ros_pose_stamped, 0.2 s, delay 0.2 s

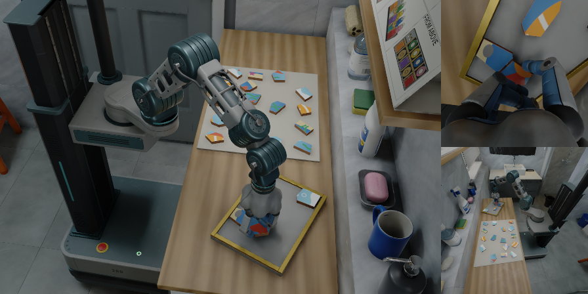R 534 -352 46, 1 -1 -100, 85 -52 1, 0, tips 0 22 127, 34 0 159, 0 -18 94, -33 0 159. Base. Camera 537 -1071 1047, -11 70 -71, 99 17 2
pose: {position: {x: 0.5340, y: -0.3516, z: 0.0458}, orientation: {x: 0.872, y: 0.489, z: 0.001, w: 0.004}}
gripper: {position: 0.0000}
thumb: {thumb_x: 0.0000, thumb_y: 0.0225, thumb_z: 0.1270}
index: {index_x: 0.0338, index_y: 0.0000, index_z: 0.1591}
middle: {middle_x: 0.0000, middle_y: -0.0180, middle_z: 0.0945}
ring: {ring_x: -0.0329, ring_y: 0.0000, ring_z: 0.1586}
base: {forward: 0.0000, left: 0.0000, turn_left: 0.000}

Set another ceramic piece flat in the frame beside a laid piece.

pose: {position: {x: 0.5342, y: -0.3519, z: 0.0380}, orientation: {x: 0.872, y: 0.489, z: 0.001, w: 0.005}}
thumb: {thumb_x: 0.0000, thumb_y: 0.0283, thumb_z: 0.1206}
index: {index_x: 0.0200, index_y: 0.0000, index_z: 0.1548}
middle: {middle_x: 0.0000, middle_y: -0.0229, middle_z: 0.0935}
ring: {ring_x: -0.0193, ring_y: 0.0000, ring_z: 0.1537}
base: {forward: 0.0001, left: 0.0000, turn_left: 0.000}
